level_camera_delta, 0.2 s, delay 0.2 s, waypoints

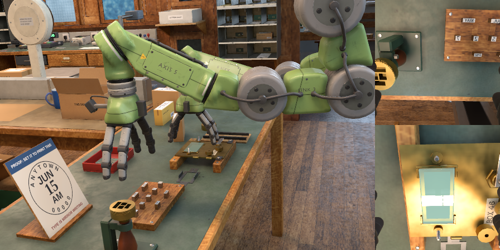R -13 465 1321, 0 100 1, 95 0 -32, 126, tips 19 -73 147, 18 73 147, -18 73 147, -18 -73 146. L -150 350 876, 0 100 0, 33 0 94, 126, tips 18 74 147, 18 -74 147, -18 -74 147, -18 74 147. Base. Camera 535, -2 30 95, 100 7 0

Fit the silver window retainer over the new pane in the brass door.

R500492501500500500483t500513500i500489500m500488500r500512500 L500500500500500500500 B501500500
